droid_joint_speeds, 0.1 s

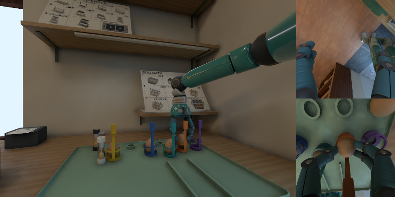R joints 71 98 -67 84 -76 77 -55, 436 -550 61, -5 2 -100, -53 -85 1, 31, tips 0 -24 145, 12 24 146, -12 24 146. L joints 124 136 -86 127 -69 105 -71, 246 470 242, 0 0 -100, 0 -100 0, 126, tips 0 75 145, 12 -74 147, -12 -74 147. Torso joints 439. Base. Head -46 0. Camera 167 -65 230, 70 -72 0, -72 -70 0

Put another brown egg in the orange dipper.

[0.00, 0.00, 0.00, 0.00, 0.00, 0.00, 0.00, 0.88, 0.000, -0.013, 0.005, 0.000, 0.009, -0.002, 0.000, 0.000, 0.000, 0.00, 0.00, 0.00, 0.00, 0.00, 0.00, 0.00, 0.00, 0.000, 0.000, 0.000, 0.000, 0.000, 0.000, 0.000, 0.000, 0.000, 0.000, 0.000, 0.000, 0.00, 0.00, 0.00]
